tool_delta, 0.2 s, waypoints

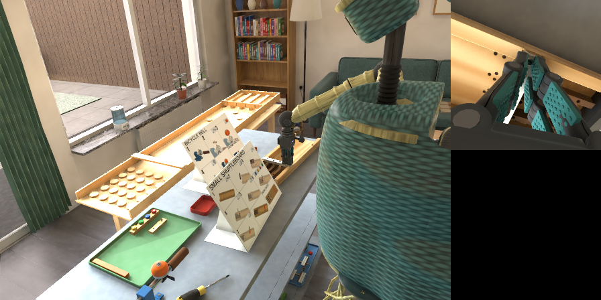R 253 863 1564, 0 100 0, -51 0 -86, 8. Base. Camera 928, -4 44 90, 100 8 0

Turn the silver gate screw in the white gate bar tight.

R500498500500500517492 B500500500
